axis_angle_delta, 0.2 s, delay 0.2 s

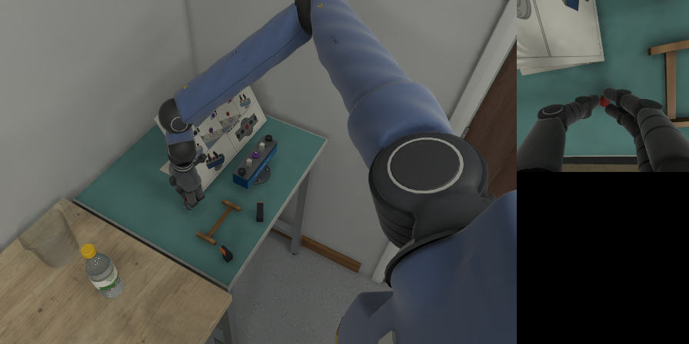R 500 -714 47, 8 -10 -99, -67 73 -13, 6, tips 0 -16 177, 15 10 177, -15 15 178. Base. Camera 313 60 1071, -4 -65 -76, -100 5 0

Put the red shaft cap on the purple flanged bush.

position: -7.1 6.0 3.4; rotation: -0.75 -0.58 0.31 10.2; gripper: 0.0; thumb: 0.0 0.4 -0.2; index: 0.0 -0.2 -0.1; middle: 0.0 -0.4 -0.1
base: 0.0 0.0 0.1
